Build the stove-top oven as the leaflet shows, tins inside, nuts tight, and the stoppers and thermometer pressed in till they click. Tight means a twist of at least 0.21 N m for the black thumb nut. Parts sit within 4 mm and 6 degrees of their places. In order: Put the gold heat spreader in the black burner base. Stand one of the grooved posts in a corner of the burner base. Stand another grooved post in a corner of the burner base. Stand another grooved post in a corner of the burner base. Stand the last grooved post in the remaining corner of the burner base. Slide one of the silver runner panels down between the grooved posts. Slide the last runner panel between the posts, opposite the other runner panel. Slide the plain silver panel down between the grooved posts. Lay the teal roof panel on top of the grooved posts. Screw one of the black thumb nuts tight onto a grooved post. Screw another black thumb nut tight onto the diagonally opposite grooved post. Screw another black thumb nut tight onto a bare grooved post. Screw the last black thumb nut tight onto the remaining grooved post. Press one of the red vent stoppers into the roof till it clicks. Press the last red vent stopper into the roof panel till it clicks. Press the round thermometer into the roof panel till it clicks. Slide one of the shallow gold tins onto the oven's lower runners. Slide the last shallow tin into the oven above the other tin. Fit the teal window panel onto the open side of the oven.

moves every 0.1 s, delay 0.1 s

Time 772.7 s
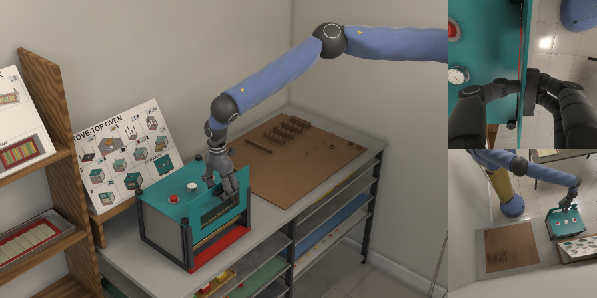C533 R491804639504600496573494432000t500488658i515507660m485508659e585681686

Rt500474510
Rt500472511
Rt500472503
R501498499t500473499
Rt500472497
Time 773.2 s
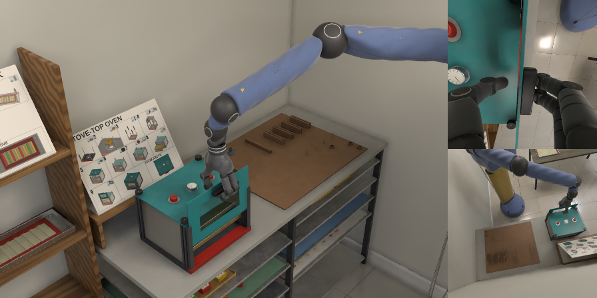C533 R491804639504600496573495432027t500458671i515507660m485507660e585681686

Rt500473495
Rt500476497
Rt500480498
Rt500484499
Rt500485498
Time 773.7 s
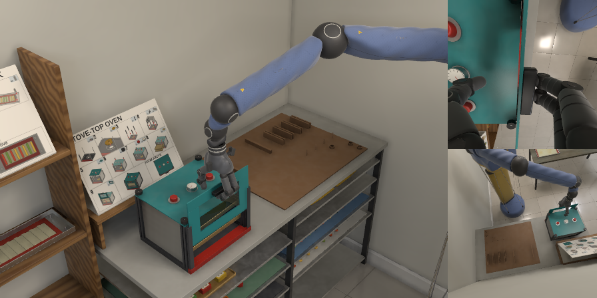C533 R491803639504600496573495432068t500417666i515507660m485507660e585681686

Rt500485497
R501499499t500485496
R502502499503500503500
R502506498507500507500
R502508498509500509500
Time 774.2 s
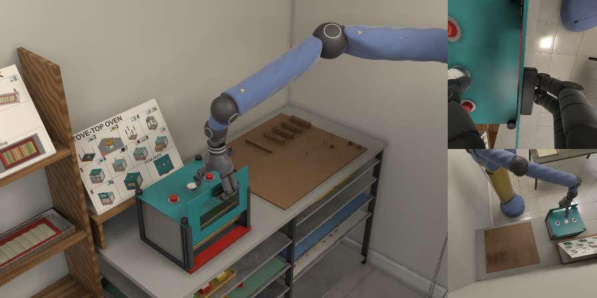C533 R491804639502600497573497431091t500394662i515507660m485507660e585680686

R502508498509500509500
R503508498509500509500
R503509497509500509500
R502510497509500509500
R502511498509500509500
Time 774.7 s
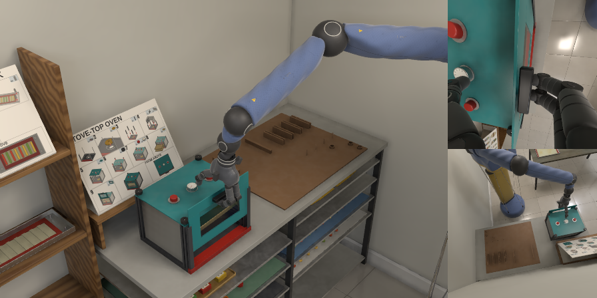C533 R491810639486598513571519433092t500393661i515507660m485507660e585679686

R502512498509500509500
R503513497509499509500e498514486
R502514498509499509500e498522489
R502514498509500509500
R503515498509500509500e498528489
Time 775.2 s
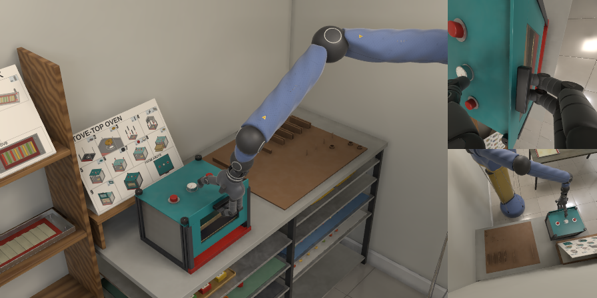C533 R491817639471592528567540438092t500393661i515508661m485507660e584683681

R502513498507500508500
R502512499505500505500
R501507498
R502506498
R502506500
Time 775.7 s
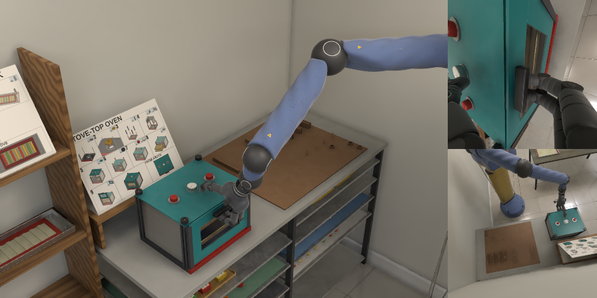C533 R491824639462585537562553442093t500392661i515508661m485508660e584692677

hold
R501501500t500489494
Rt500492498
Rt500494500
Rt500498501
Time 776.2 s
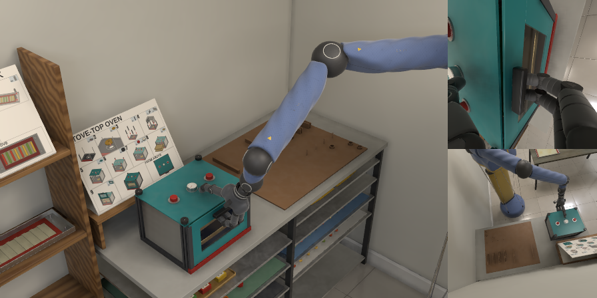C533 R491826639462585537562553442100t500384658i515507660m485507660e584693677

hold
hold
R500499499
hold
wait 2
R507499493t500526515i500548518m500544517
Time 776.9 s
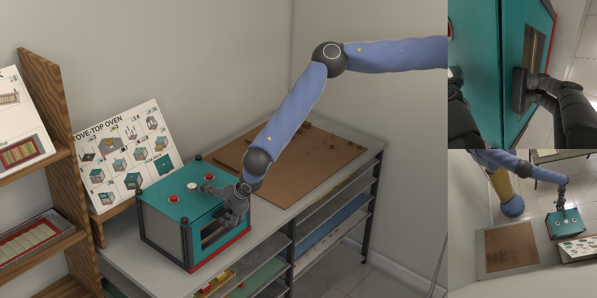C533 R491826639462585537562553442102t500383659i515507660m485507659e584694677

R514497487t500551518i500574516m500552518
R517488484t500539514i500568511m500554513
R516478484t500523509i500535500m500542503
R515467485499500498500t500505507i500516501m500535501
R513454487498501497500t500497505i500513501m500521501
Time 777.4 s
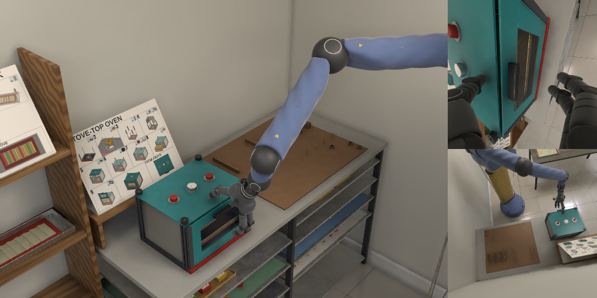C533 R497820633461584537562554443134t500419676i515579677m485572679e584690676

R512446489496501496500t500493500m500512499
R512445490494500493500t500494498
R511447490493500491500e504469513
R510450491492501490500i500499500e506461507
R508461492492501491500t500498499e506465504
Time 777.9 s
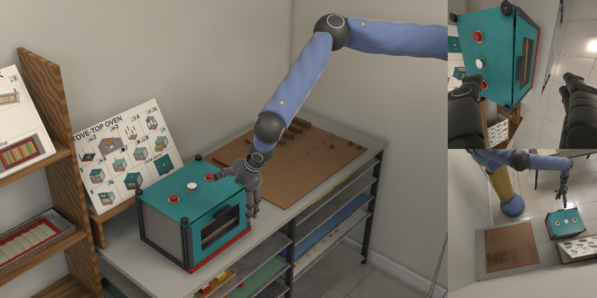C533 R503794628469591529566542438152t500409677i515591678m485590678e585673683

R505471494494500494500e505473502
R503485496497500496500
hold
hold
hold
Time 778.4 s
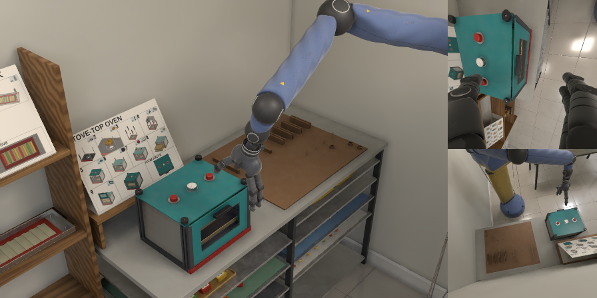C533 R505785626477595523569533436152t500408676i515590678m485590678e588660685

hold
hold
hold
hold
hold
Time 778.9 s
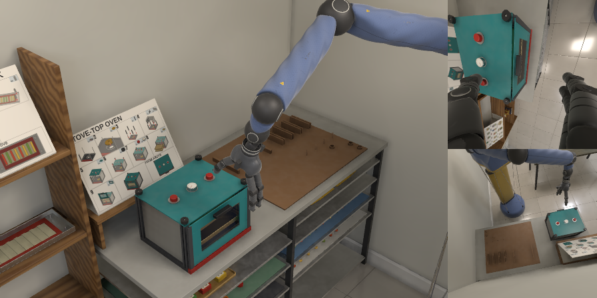C533 R505785626477595523569533435152t500408676i515590678m485590678e588660685

hold
hold
hold
hold
hold
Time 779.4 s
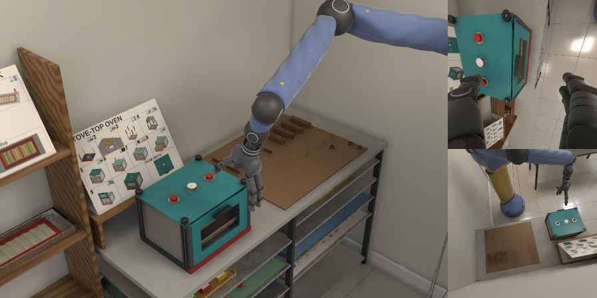C533 R505785626477595523569533435152t500408676i515590678m485590678e588660685

done
